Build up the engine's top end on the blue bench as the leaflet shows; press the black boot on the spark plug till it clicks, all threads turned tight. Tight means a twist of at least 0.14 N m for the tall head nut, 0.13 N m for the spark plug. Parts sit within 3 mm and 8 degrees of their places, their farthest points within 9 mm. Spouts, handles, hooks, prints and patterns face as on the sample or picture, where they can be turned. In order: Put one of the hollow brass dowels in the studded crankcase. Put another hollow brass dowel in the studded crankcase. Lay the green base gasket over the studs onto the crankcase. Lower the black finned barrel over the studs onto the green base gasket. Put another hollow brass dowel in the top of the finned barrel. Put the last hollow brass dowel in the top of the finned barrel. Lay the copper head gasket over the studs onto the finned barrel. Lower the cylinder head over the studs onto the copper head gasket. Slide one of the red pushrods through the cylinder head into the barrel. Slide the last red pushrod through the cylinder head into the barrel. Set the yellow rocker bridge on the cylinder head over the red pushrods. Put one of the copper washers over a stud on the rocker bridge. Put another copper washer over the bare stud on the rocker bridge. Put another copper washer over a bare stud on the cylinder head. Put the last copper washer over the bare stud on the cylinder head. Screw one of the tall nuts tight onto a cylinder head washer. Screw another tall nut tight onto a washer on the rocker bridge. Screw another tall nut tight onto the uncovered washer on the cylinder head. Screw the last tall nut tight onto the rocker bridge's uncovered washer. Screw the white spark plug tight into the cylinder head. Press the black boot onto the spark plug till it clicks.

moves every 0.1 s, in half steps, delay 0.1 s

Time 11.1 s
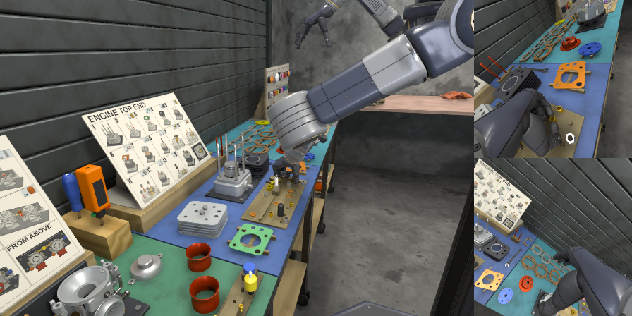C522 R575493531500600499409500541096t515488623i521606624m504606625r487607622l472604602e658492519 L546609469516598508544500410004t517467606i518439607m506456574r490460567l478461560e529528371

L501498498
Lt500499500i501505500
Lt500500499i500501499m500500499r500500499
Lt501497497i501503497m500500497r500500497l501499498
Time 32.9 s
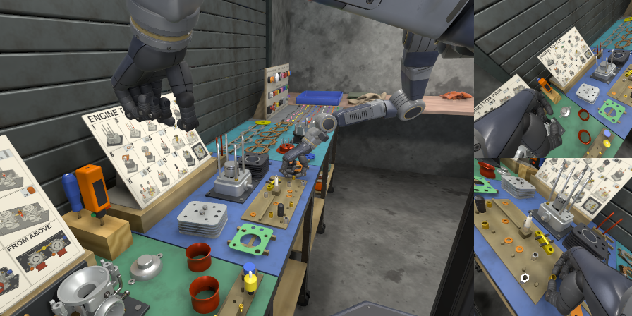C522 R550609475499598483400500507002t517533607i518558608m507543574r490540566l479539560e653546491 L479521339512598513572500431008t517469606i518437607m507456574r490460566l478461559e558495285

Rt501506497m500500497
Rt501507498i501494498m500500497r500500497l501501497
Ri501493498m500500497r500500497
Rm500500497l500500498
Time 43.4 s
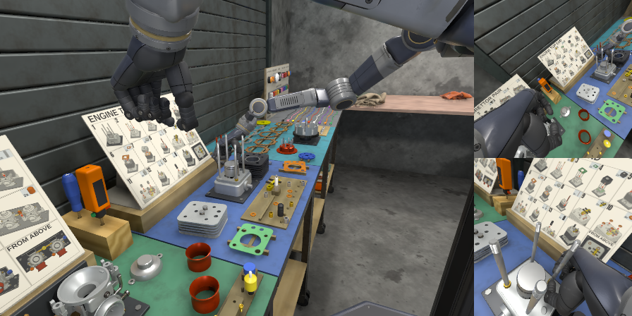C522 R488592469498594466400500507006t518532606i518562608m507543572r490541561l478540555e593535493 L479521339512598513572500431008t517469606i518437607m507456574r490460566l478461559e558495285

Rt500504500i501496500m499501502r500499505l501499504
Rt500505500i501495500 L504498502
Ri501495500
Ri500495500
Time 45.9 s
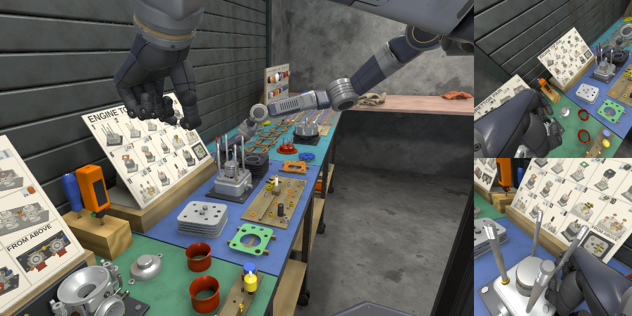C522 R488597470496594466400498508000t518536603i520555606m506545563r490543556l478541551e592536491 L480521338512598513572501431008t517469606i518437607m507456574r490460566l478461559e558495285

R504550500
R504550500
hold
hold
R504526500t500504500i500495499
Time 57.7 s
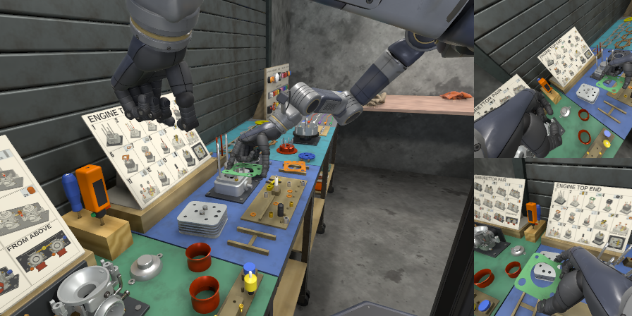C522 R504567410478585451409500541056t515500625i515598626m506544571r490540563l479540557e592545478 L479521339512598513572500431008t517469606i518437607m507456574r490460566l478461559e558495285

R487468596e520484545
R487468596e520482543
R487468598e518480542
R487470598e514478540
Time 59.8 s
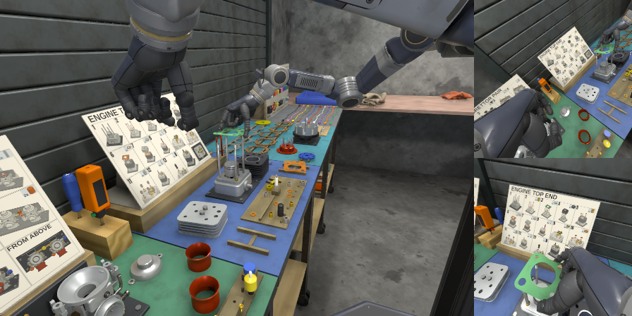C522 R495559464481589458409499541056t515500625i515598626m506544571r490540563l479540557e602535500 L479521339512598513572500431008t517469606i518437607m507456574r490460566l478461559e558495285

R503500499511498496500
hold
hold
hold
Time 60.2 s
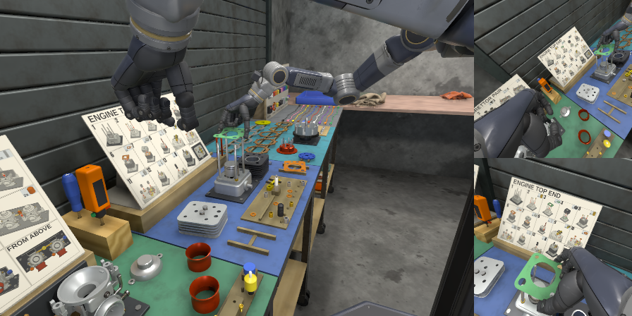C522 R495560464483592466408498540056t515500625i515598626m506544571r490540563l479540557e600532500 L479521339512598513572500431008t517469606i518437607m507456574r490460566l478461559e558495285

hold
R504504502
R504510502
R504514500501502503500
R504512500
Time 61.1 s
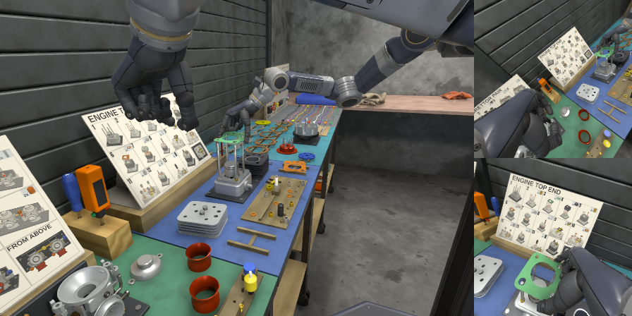C522 R495564464482592466409497541056t515500625i515598626m506544571r490540563l479540557e601535499 L479521339512598513572500431008t517469606i518437607m507456574r490460566l478461559e558495285

hold
hold
R504500502499500497500
R504502502499500493500
R502504501
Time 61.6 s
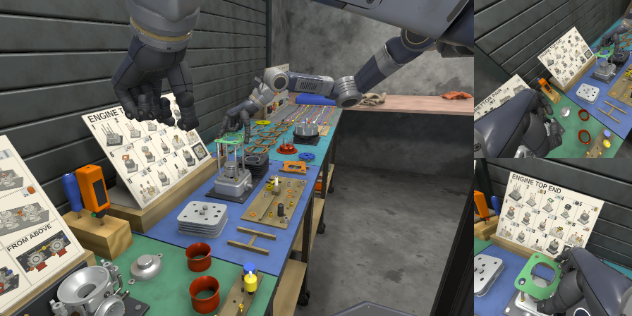C522 R495564464483593466409499541056t515500625i515598626m506544571r490540563l479540557e601535499 L479521339512598513572500431008t517469606i518437607m507456574r490460566l478461559e558495285

R502504501
R503504499
hold
R504500502
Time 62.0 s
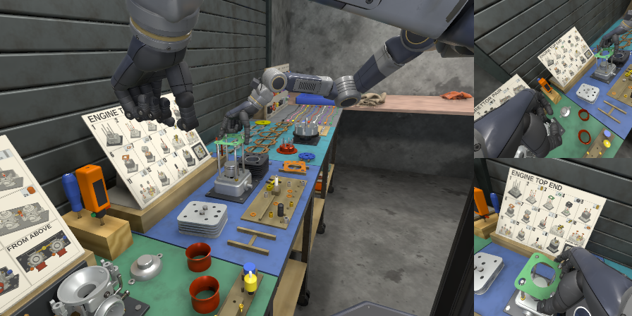C522 R495566464485593466409500541056t515500625i515598626m506544571r490540563l479540557e600534499 L479521339512598513572500431008t517469606i518437607m507456574r490460566l478461559e558495285

hold
R503502504
R502502501
hold
R503500499
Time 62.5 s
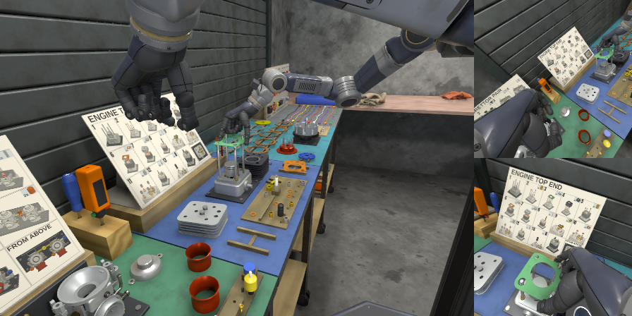C522 R495566464485593466409500541056t515500625i515598626m506544571r490540563l479540557e600535499 L479521339512598513572500431008t517469606i518437607m507456574r490460566l478461559e558495285

R504502500
R504502502
hold
R502500501
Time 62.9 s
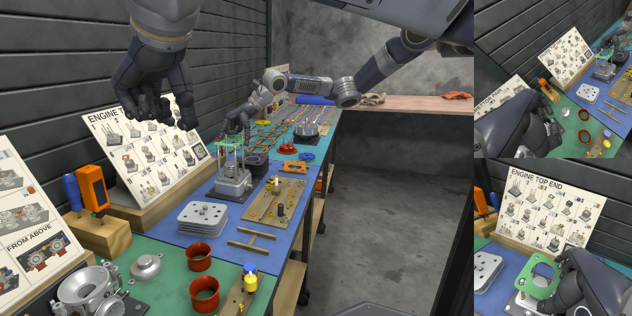C522 R495566464485593466409500541056t515500625i515598626m506544571r490540563l479540557e600535498 L479521339512598513572500431008t517469606i518437607m507456574r490460566l478461559e558495285

hold
hold
R504506502495500502500
R504514502491500505500
R504520502486500507500
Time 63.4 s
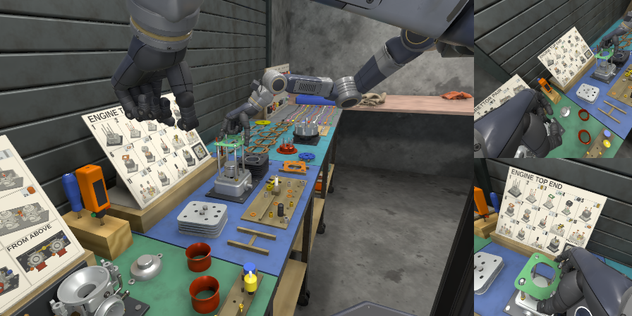C522 R495567464484592465409500541056t515500625i515598626m506544571r490540563l479540557e601536498 L479521339512598513572500431008t517469606i518437607m507456574r490460566l478461559e558495285

R503522504482500509500e522518495
R504524502483500507500
R504526500487500505500
R504528500
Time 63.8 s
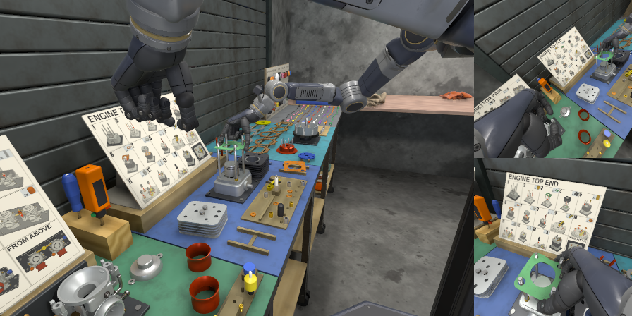C522 R495572464480587454409500541056t516500625i515599626m506544571r490540563l479540557e606540497 L479521339512598513572500431008t517469606i518437607m507456574r490460566l478461559e558495285

R504530502
R503532499
R503532499499500502500
R504532500
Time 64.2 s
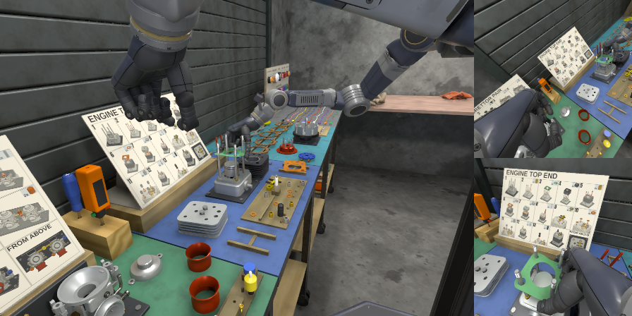C522 R495579464479585452409500541056t515500625i515598626m506544571r490540563l479540557e607542495 L479521339512598513572500431008t517469606i518437607m507456574r490460566l478461559e558495285

R504532500
R503532499
R503532499e497500496
R503532499
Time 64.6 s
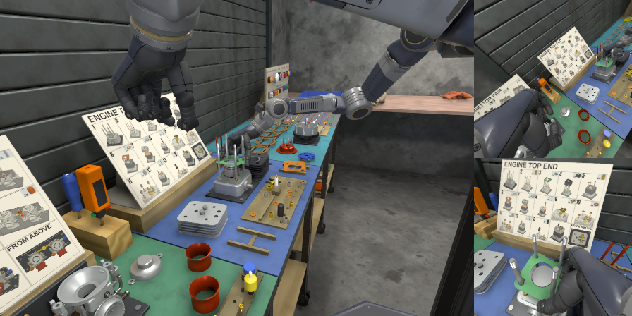C522 R495586464478584451409500541056t515500625i515598626m506544571r490540563l479540557e608544493 L479521339512598513572500431008t517469606i518437607m507456574r490460566l478461559e558495285

R504530500
R503528499
R503524499
R504514500
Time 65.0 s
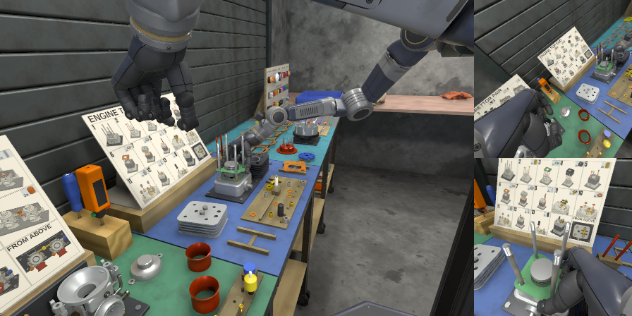C522 R495593464478584451409500541056t515500625i515599626m506544571r490540563l479540557e608545491 L479521339512598513572500431008t517469606i518437607m507456574r490460566l478461559e558495285

hold
hold
Rt499501500i500498500
R503498499t499500500i500499500
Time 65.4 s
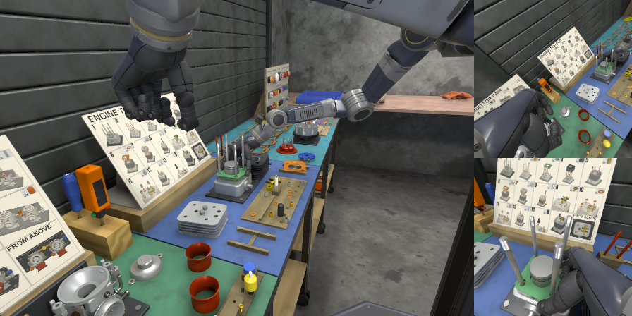C522 R495595464478584451409500541057t516499625i515599625m506544571r490540563l479540557e608545491 L479521339512598513572500431008t517469606i518437607m507456574r490460566l478461559e558495285

R502496501t500498500i500501500
Rt500497500i500502500
R502496501t500496500i500503499
R503496499t500493500i500504499m500500501r500500501l500500501
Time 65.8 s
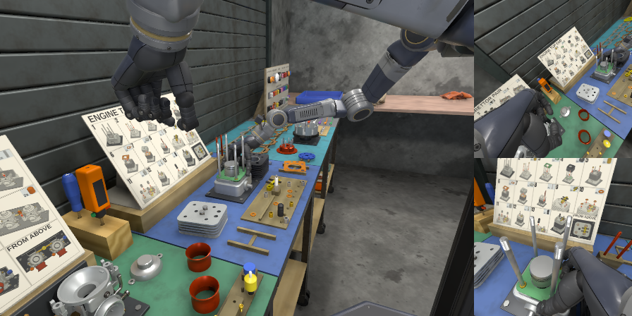C522 R495594464478585451409500541060t515497625i515601625m506544571r490540563l479540557e608545491 L479521339512598513572500431008t517469606i518437607m507456574r490460566l478461559e558495285

Rt500494499i501504499m500500502r500500502
Ri501504499l500500502
Rm500500502r500500502
Rt500499500
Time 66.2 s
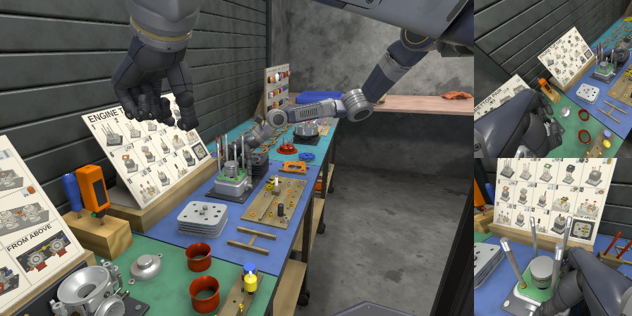C522 R495594464478584451409500541070t515490624i515607623m506544573r490540565l478539559e608545491 L479521339512598513572500431008t517469606i518437607m507456574r490460566l478461559e558495285

R502494501
R502476501
R504456500i500499500
R504440500
R502430501i500498501e492480521
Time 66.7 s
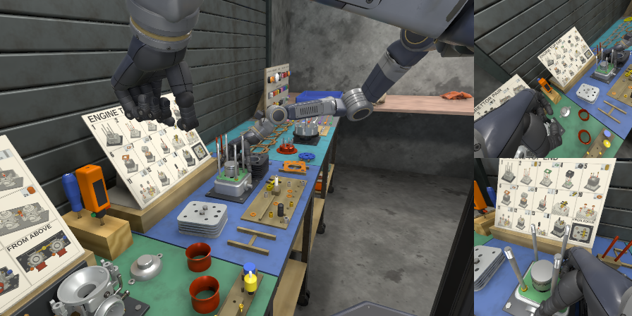C522 R495589464478584451409500541071t515489624i515607623m506544574r490540566l478540559e609545492 L479521339512598513572500431008t517469606i518437607m507456574r490460566l478461559e558495285

R502426501
R504428502
R502428501
R503432499
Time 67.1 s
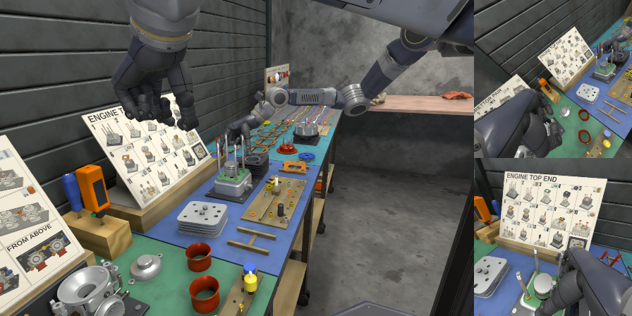C522 R495574464478585451409500541070t515490624i515606624m506544574r490540566l478540559e607541496 L479521339512598513572500431008t517469606i518437607m507456574r490460566l478461559e558495285

R503444499e487476518
R502462501i500499500
R504482502
Ri500499500
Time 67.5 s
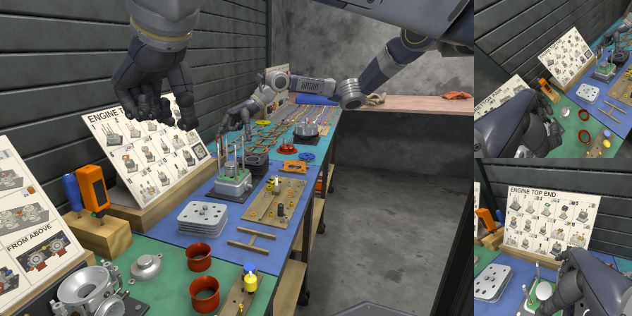C522 R495562464478585451409500541070t515490624i515605624m506544574r490540566l478540559e605537499 L479521339512598513572500431008t517469606i518437607m507456574r490460566l478461559e558495285

hold
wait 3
Rt500497499i501505499m500501505r500500501
Rt499488495i502514494m499510522r499501515l501499507
Rt498481489i504519489m497544540r496523541l499505529
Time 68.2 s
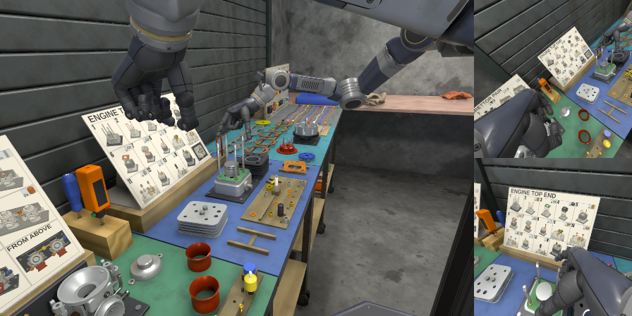C522 R495561464478585451409500541070t515489623i515605624m506544575r490540566l478540559e605537499 L479521339512598513572500431008t517469606i518437607m507456574r490460566l478461559e558495285

Rt501479486i505523484m498577531r494563546l495539545
Rt500484487i504514488m499577511r495588522l489579524
Rt501492492m499557496r499570499l491576500
Rt500497496m500557491r503535489l496549481
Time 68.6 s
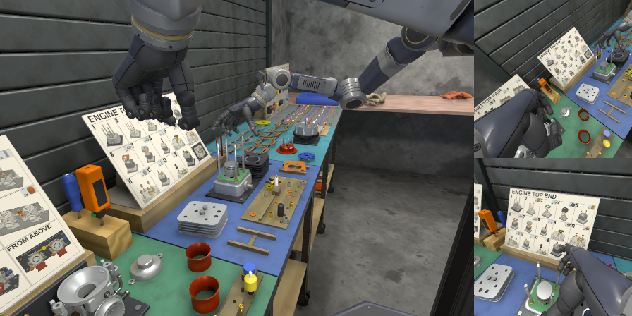C522 R497560463478585451409500541096t515467610i520628609m504581613r485594616l471573607e606537499 L480521339512598513572501431008t517469606i518437607m507456574r490460566l478461559e558495285

Ri500501499m500558485r503511494l501515487
Rm500561480
Rm500566476l501505494
Rm500569472
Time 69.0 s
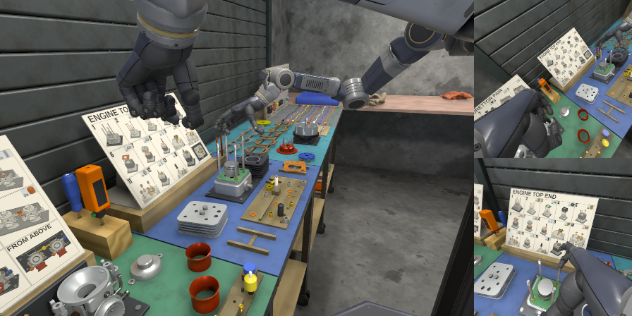C522 R498560462478585452409500541096t515464606i521630607m504586615r487631605l469622588e606537499 L481520338512598513572501431008t517469606i518437607m507456574r490460566l478461559e558495285

R479510516t500503503i500497503m500553491r500496503l501497503
R487520532497498501500t500510509i500488510m500536502r500488510l502490510
R498532550493496501500t500511509i500488510m500533503r500488510
R514550578488498501500t501508507i500490508m498529504l501496504
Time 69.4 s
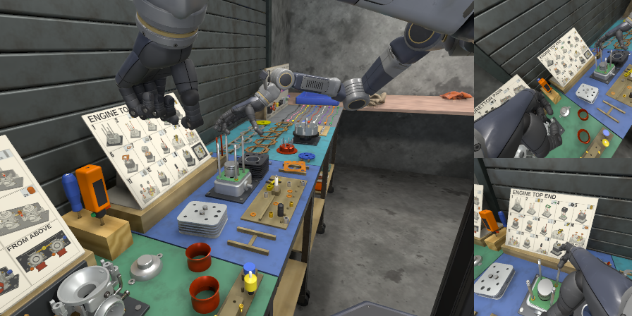C522 R499560463477584451409499541096t515467610i521627610m506586615r488627608l471620589e607538499 L481520338512598513572501431008t517469606i518437607m507456574r490460566l478461559e558495285

R529568596484498501500t502504503m497533500r500496503l501498502
R544558588482496505500t502502501i500498501m498509498r500498501e561522494
R553548583485498508500t499502500m499503499e553518492
R556544573488498507500t498501500m499500501
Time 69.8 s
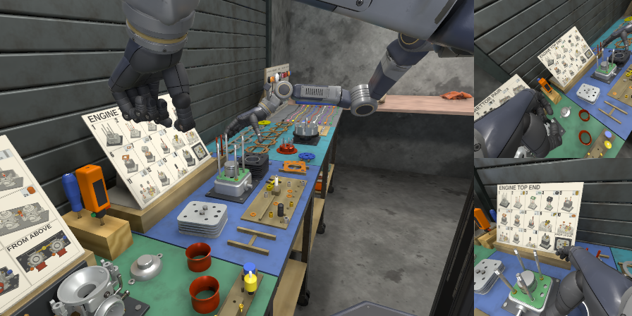C522 R503572481476578442408501539096t517476617i521617618m505617618r488618615l472615594e619543498 L478521340513598513572500431008t517469606i518437607m507456574r490460566l478461559e558495285

R549542565488496506500
R529540547491498505500
R510536525
R505522509
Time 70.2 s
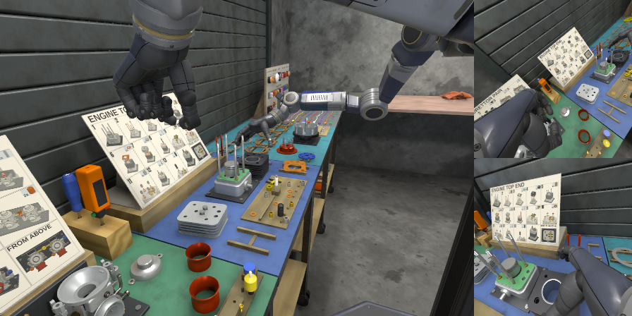C522 R513581495473571435408500538096t515477617i521616618m504618619r488618615l472614595e625546495 L480521339512598513572500431008t517469606i518437607m507456574r490460566l478461559e558495285

hold
R504498497500500500500
hold
R503498499
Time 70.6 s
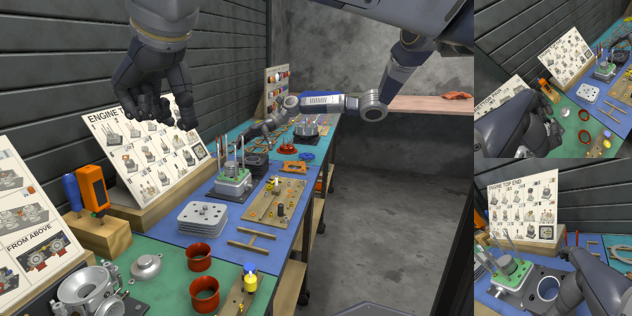C522 R513584496473571435408500538096t515477617i521616618m504617619r488618615l472614595e625547494 L479521339512598513572500431008t517469606i518437607m507456574r490460566l478461559e558495285

hold
R502504501
R502518501
R502526501
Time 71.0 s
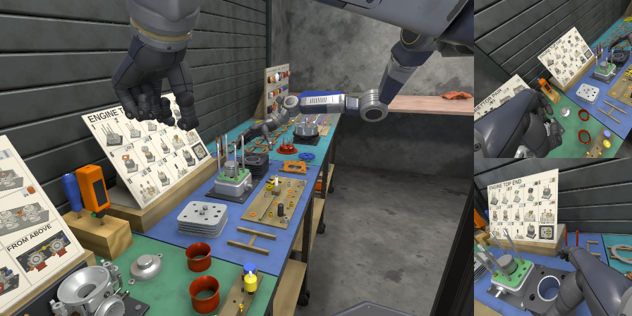C522 R513585496473571435408500538096t515477617i521616618m504617619r488618615l472614595e625547494 L479521339512598513572500431008t517469606i518437607m507456574r490460566l478461559e558495285

R503528499
R503528499
R504528502
R504526502
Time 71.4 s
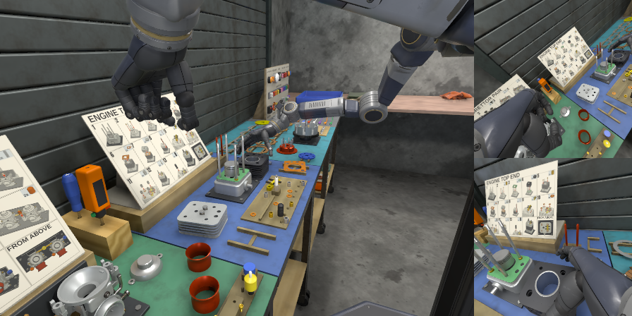C522 R513591496473571435408500538096t515477617i521616618m504617619r488618615l472614595e624548493 L479521339512598513572500431008t517469606i518437607m507456574r490460566l478461559e558495285

R503524499
R503518499
R502508501500500500500
hold
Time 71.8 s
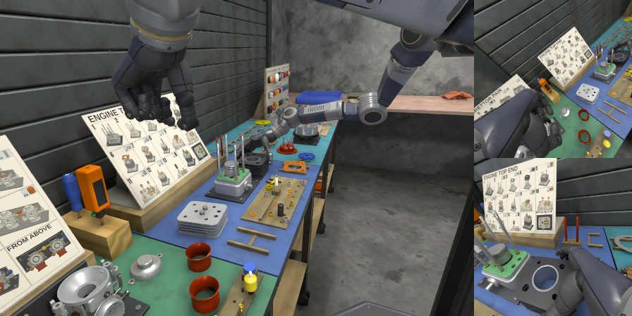C522 R514597496473571435408500538096t515477617i521616618m504617619r488618615l472614595e623549491 L479521339512598513572500431008t517469606i518437607m507456574r490460566l478461559e558495285

hold
hold
Rt491499500i500492505m500487505r500487506
Rt492508504i500484506m500484504r500482505
Rt495517507i500482506m500484504r500482505
